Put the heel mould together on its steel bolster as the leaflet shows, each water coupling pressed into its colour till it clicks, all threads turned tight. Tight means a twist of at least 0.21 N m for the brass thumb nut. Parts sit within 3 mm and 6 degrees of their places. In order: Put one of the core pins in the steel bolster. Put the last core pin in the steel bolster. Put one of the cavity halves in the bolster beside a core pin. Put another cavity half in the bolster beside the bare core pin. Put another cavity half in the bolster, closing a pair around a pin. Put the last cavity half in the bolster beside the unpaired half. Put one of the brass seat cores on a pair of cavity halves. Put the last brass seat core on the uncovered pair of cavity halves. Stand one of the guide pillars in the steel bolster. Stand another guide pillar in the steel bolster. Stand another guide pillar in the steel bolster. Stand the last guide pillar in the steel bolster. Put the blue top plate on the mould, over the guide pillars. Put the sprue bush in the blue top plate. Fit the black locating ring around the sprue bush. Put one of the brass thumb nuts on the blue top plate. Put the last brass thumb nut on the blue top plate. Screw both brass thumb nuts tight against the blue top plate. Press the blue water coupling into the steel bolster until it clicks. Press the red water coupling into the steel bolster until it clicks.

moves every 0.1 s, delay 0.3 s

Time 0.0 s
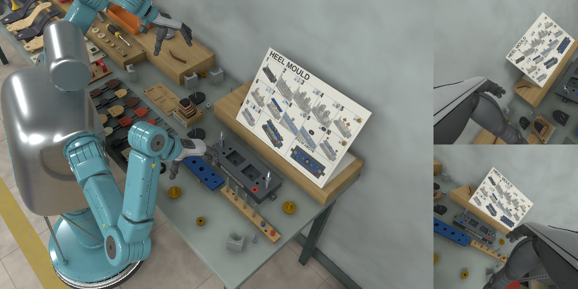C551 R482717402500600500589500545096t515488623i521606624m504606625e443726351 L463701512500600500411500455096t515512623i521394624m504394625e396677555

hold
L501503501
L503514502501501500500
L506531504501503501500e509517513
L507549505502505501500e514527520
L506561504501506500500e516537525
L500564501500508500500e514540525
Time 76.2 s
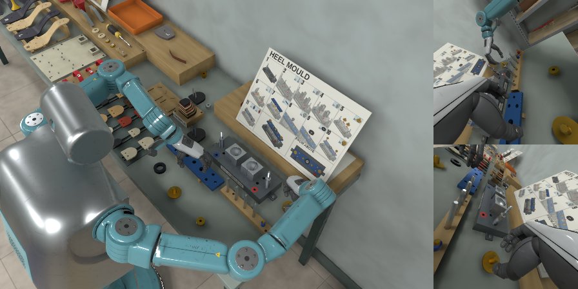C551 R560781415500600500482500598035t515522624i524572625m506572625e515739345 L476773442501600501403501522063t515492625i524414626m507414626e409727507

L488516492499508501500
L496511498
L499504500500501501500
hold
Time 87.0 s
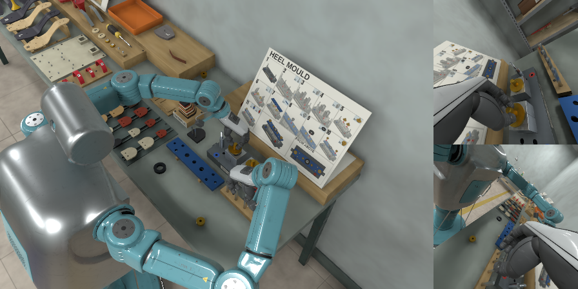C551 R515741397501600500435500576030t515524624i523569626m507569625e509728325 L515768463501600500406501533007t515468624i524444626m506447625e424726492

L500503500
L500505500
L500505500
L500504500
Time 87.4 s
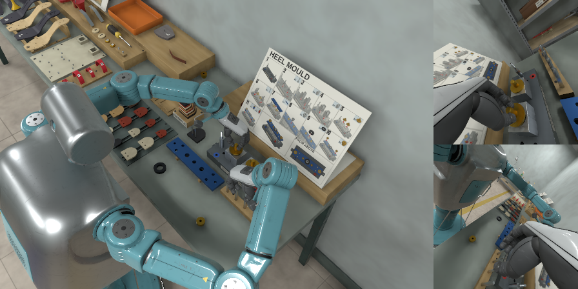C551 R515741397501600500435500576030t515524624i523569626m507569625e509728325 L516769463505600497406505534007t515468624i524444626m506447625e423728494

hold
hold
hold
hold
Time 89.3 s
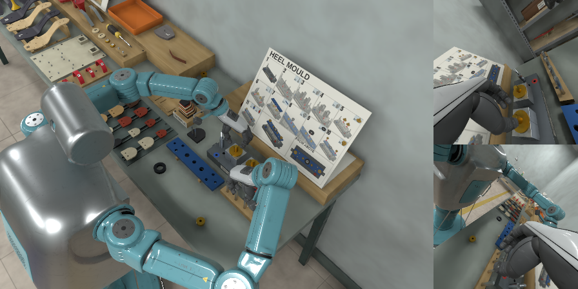C551 R515741397501600500435500576030t515524624i523569626m507569625e509728325 L515762460505600497405506531030t515476624i523431625m506431625e423726493

L488503452500489499500
L489508457500490499500
L492512471500493499500
L496513485
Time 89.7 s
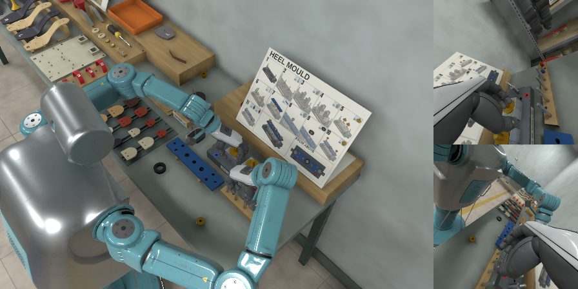C551 R515741397501600500435500576030t515524624i523569626m507569625e509728325 L510760441508600498402508516029t515475624i524431625m506431625e423719491

L499509495500499500500
L500504499
hold
L500500500
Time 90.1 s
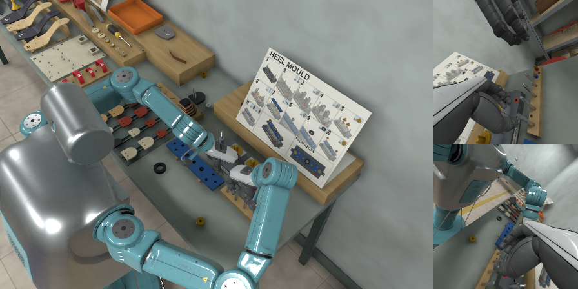C551 R515741397501600500435500576030t515524624i523569626m507569625e509728325 L507764430509600499401509508029t515475624i524431625m506431625e427718486

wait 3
L500505500t500495500i500505500m500505500
L500510500e500501500
L500513500t500495500i500505500m500505500
L500512500t500495500i500506500m500505500
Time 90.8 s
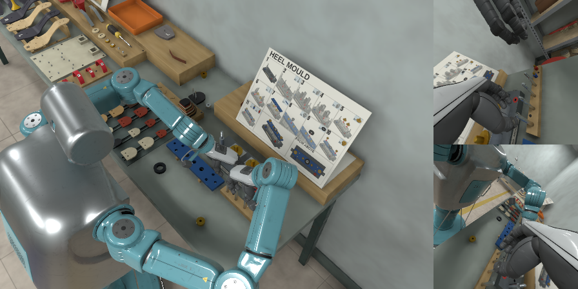C551 R515741397501600500435500576030t515524624i523569626m507569625e509728325 L507765430509600500401509508029t515475624i524431625m506431625e427719485

L500512500t500496500i500505500m500505500
L500511500t500495500i500506500m500505500e501512501
L499509500t500495500i500506500m500505500e501513501
L500505500t500495500i500506500m500505500e501512501
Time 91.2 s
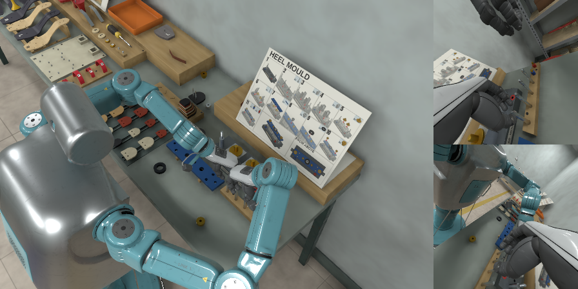C551 R515741397501600500435500576030t515524624i523569626m507569625e509728325 L507770430509600500401509508016t515469625i524438626m506438625e427720485

L500502500t500495500i499506500m500505500
Lt500495500i499505500m500505500
R500500500 Lt500498499i499502499m500501499
Lt501494497i499503498m500502498
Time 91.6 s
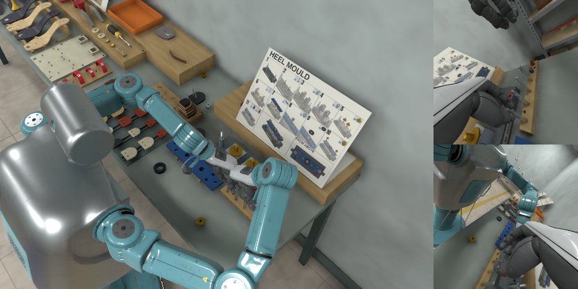C551 R515741397501600500435500576030t515524624i523569626m507569625e509728325 L507773430509600499401509508004t515463625i524445626m506444625e427725486

Lt501493497i499503498
Lt501492498i499505499m500504499
L500500500i499505499
hold
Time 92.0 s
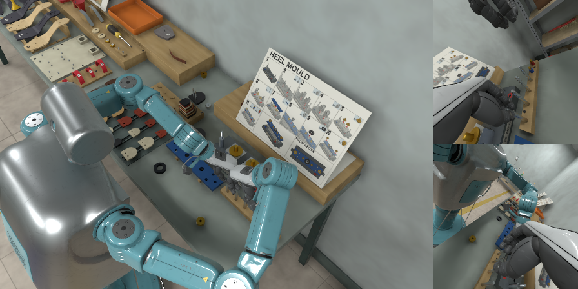C551 R515741397501600500435500576030t515524624i523569626m507569625e509728325 L507773430509600500401509508001t515462624i524446626m506445625e428726486

R501500501 L500499500
R507501504501500501500 L500492500
R514505509502500502500 L500484501
R521520514503500503500 L500474505500497500500
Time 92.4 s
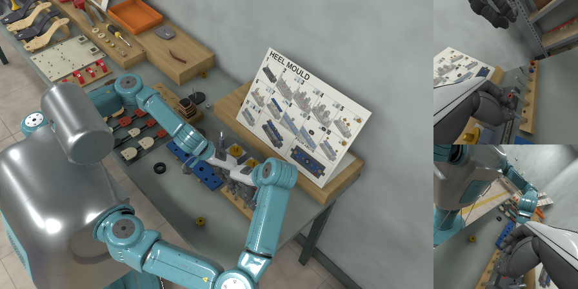C551 R515741397501600500435500576030t515524624i523569626m507569625e509728325 L507773430509600500401509508001t515462625i524447626m507446626e428726486

R526536517504500503500 L499468512500494500500
R524545515503500503500e502513507 L498464524500489500500
R518545511502500502500e501512504 L497462535500485501500
R510534507502500501500e500509501 L497461540500482500500
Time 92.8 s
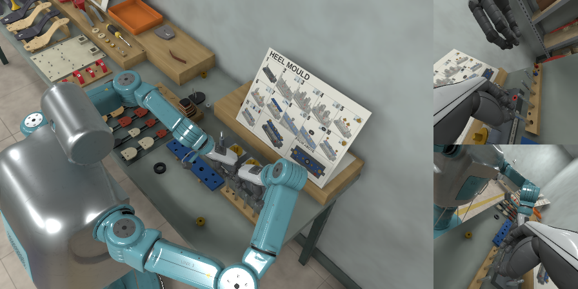C551 R522747401497600503435496576030t515524624i523569626m507569625e511730328 L507765432509600500401509505001t515462625i524447626m507446626e427722486

R504523503 L497464542500481500500
R501510500 L497469542500480500500
R500503500 L496477541500481501500e490483505
L497497540500482501500
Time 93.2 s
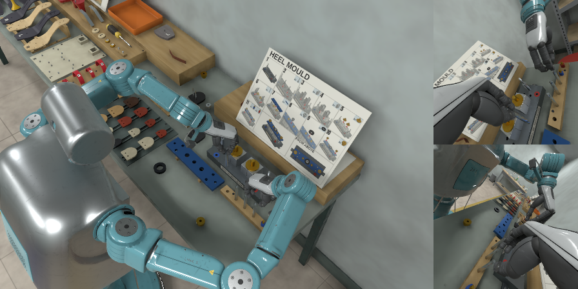C551 R528763406494600507435491575030t515524624i523569626m507569625e511735330 L506750446509600501402509483001t515462625i524447626m507446626e423714490

L498518536500484500500
L499539525500489500500
L499547513501494500500
L499542505501497500500
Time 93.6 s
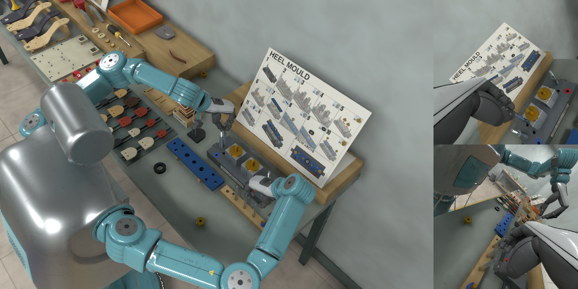C551 R529765405494600507435491575030t515524624i523569626m507569625e511736330 L505744464507600503410508457001t515462625i524447626m507446626e419708493

L500530501e500512503
L500516500
hold
hold
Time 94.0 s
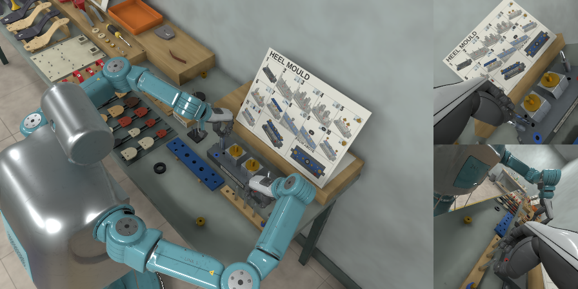C551 R529765406494600507435491575030t515524624i523569626m507569625e511736330 L504761469507600504414508449001t515462625i524447626m507446626e419717496

hold
hold
hold
hold
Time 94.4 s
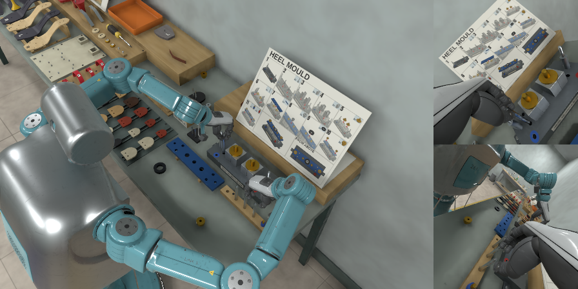C551 R529765406494600507435491575030t515524624i523569626m507569625e511736330 L504764469507600504414509449001t515462625i524447626m507446626e419718497

R500505500t501506500i500494500m500495500 L500501499
R499510500 L500503499500500499500
R499513500t500506500i500493500m500495500
R500513500t500505500i500493500m500495500
R500512500t500504500i500493500m500495500
R500511500t500505500i500493500m500495500
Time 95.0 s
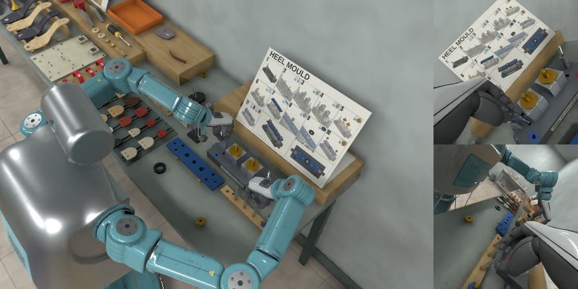C551 R528768406494600507435491575020t515529625i523564626m507565625e511736330 L504765469508600504414509449001t515462625i524447626m507446626e419718497

R500508500t500505500i500493499m500495500
R500505500t500505500i500493499m500495500
R500502500t500505500m500494500
Rt500501500i500499500m500499500
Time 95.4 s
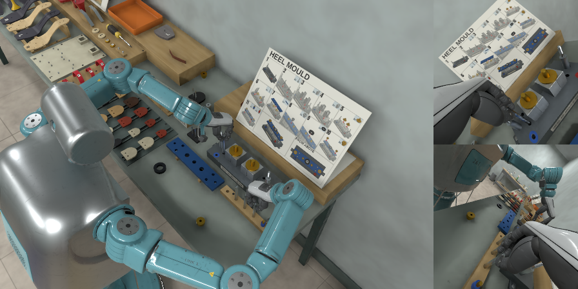C551 R528773406494600507435491575009t515534625i524556626m507559626e511738329 L504765469508600504414509449001t515462625i524447626m507446626e419718497

Rt500505498i499499499m500498498
Rt500507497i499498499m499497498
hold
Rt500507498i500497499m500495498
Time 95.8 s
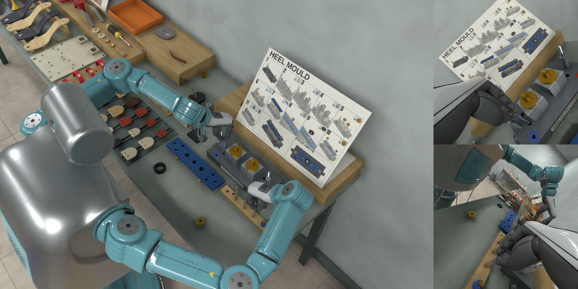C551 R528773406494600507435491575003t515536625i524551626m507556626e511738329 L504765469508600504414509449001t515462625i524447626m507446626e419718497

Rm500495498
hold
hold
hold
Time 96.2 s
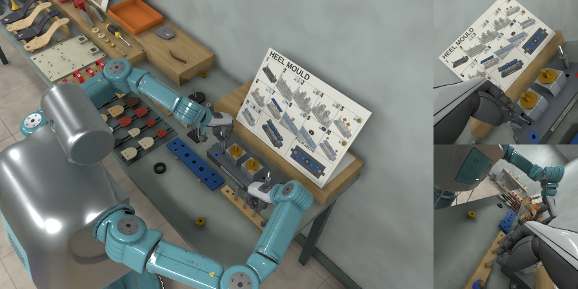C551 R528774406494600507435491575000t515538624i524551625m506556626e511738329 L504765469508600504414509449001t515462625i524447626m507446626e419718497

L499501500
L499503500
L500505500
L500505500
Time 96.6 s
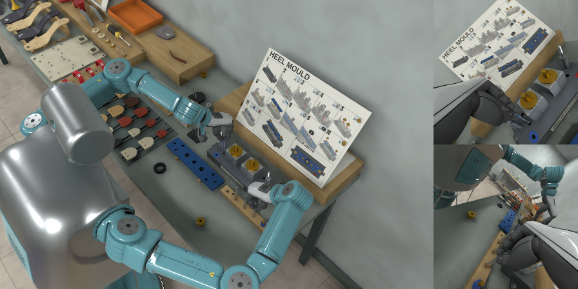C551 R528773406494600507435491575000t515538624i524550625m506556626e511738329 L504765469508600504414509449001t515462625i524447626m507446626e419718497

L500504500
L500502500501500500500
hold
hold
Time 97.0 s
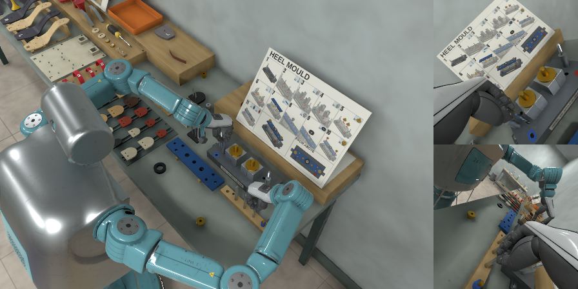C551 R528773406494600507435491575000t515538624i524550625m506556626e511738329 L504767469508600504414509449001t515462625i524447626m507446626e419719497

hold
L500503500
L500507500
L500509500
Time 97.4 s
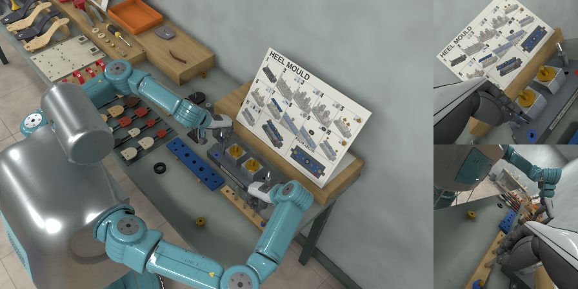C551 R528773406494600507435491575000t515538624i524550625m506556626e511738329 L504767469508600505414510449001t515462625i524447626m507446626e419720497

L500510500
L500509500
L500507500
L500503500
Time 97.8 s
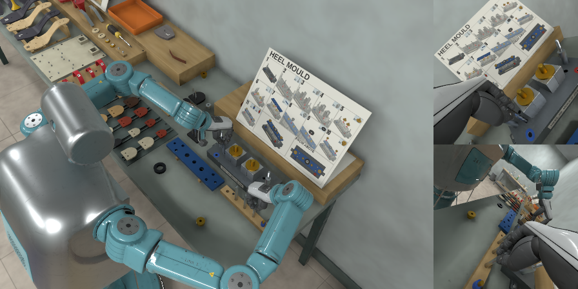C551 R528773406494600507435491575000t515538624i524550625m506556626e511738329 L504770469508600505414510449001t515462625i524447626m507446626e419721497

hold
hold
hold
hold
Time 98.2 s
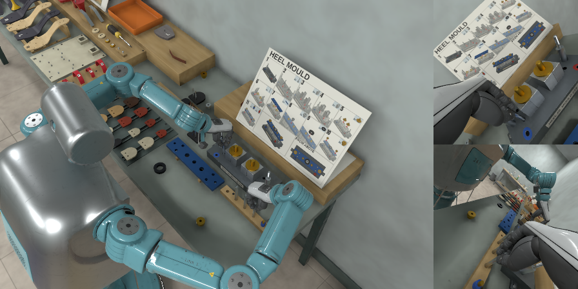C551 R528773406494600507435491575000t515538624i524550625m506556626e511738329 L504772469508600505414510449001t515462625i524447626m507446626e419723497

R500492500 Lt500496499i499502499m500502499
R500484501500501500500 Lt500499500i500501500m500501500
R501476504500504500500 L500499500t500501500i500499500m500499500
R502471508500508500500 Lt500502500i500498500m500498500
R505467518500518500500 Lt500502500i500497500m500497500
R508466526500526500500 Lt500503500i500497500m500497500
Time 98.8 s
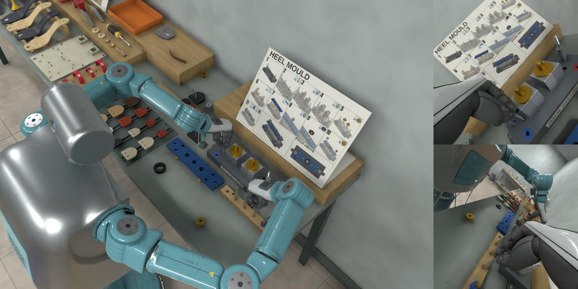C551 R528769406494600507436491576000t515538624i524550625m506556626e511738329 L504772469508600505414510449002t515463625i524446626m507445626e419723497

R509468530500530500500 L500498500t500507499i499490499m500492499
R509470531500531500500m500494497 L500496500t500512499i500486499m500488499
R508472531500531500500e504485512 L500490500t500516500i500483500m500484500
R508473531501531500500 L499484500t500513500i500487500m500487500
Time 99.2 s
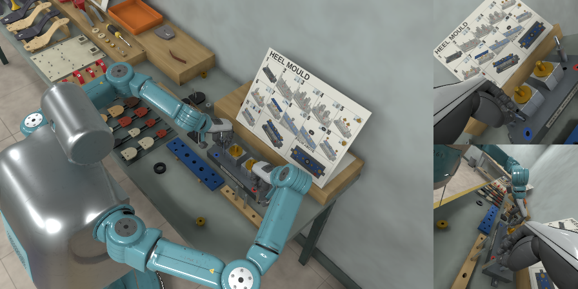C551 R531755414496600508460491591000t515538624i524550625m506556626e512734332 L504772469508600505414510449008t515466625i524443626m507442626e419723497

R509479531501532499500 L495477502500501500500
R509488531500531499500 L487473504499502501500e489483508
R508506530500529499500 L473473507499504501500e477481518
R507524527501526499500 L460476511499506501500
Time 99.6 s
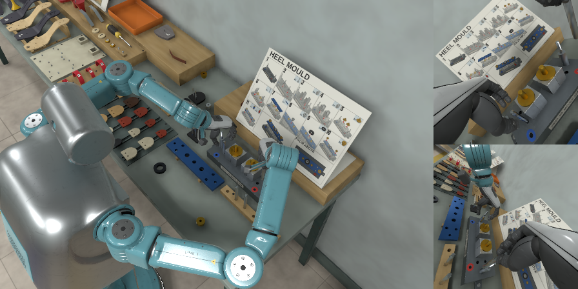C551 R535743427500600509505491599000t516538624i524550625m507556625e514728337 L504767469508600505414510449040t515481625i524426626m507426625e419721497

R505540518501519500500 L452479513499507502500
R503548510500511500500 L450481513499507503500
R501542503 L450482513499508503500
R500530501 L450482513499508503500e452493522
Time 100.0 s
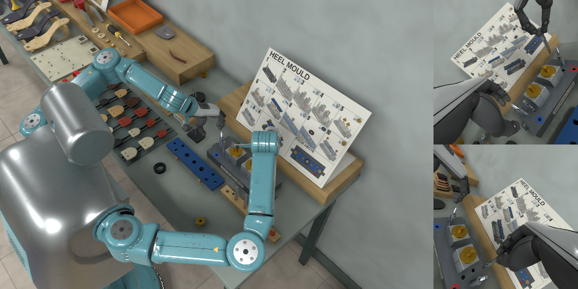C551 R539748439504600509543491590000t516538624i524550625m507556625e515726345 L491756473508600503411508455044t515483624i524424625m507424625e410714504

R500515500 L449482514499507503500e451493518
R500506499 L450481513499507503500e451497515
L450481513499507503500e451498511
L450482513499507503500e449499508
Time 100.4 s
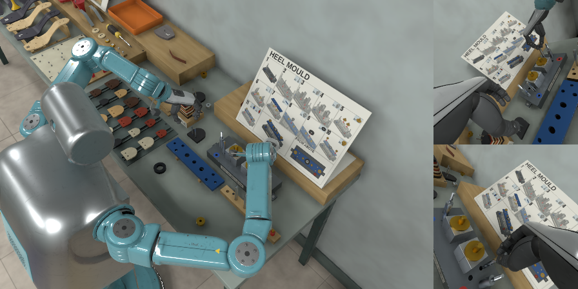C551 R539763441504600508548491587000t516538624i524550625m507556625e515733345 L470748478505600502406505465044t515483624i524424625m507424625e391711515

L450485513499507503500
L454489513500507503500
L467500509500505502500
L482509505499503501500
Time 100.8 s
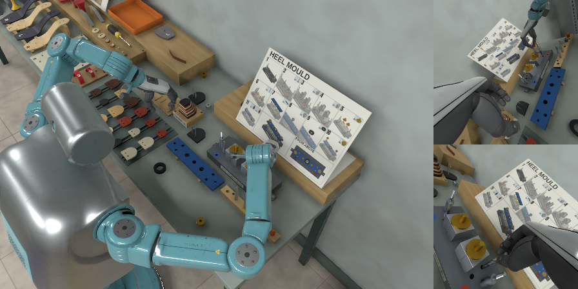C551 R539764441504600508548491587000t516538624i524550625m507556625e515734345 L449740484502600500403502475044t515483624i524424625m507424625e370710521

L493509502
hold
L500501500500500501500
hold
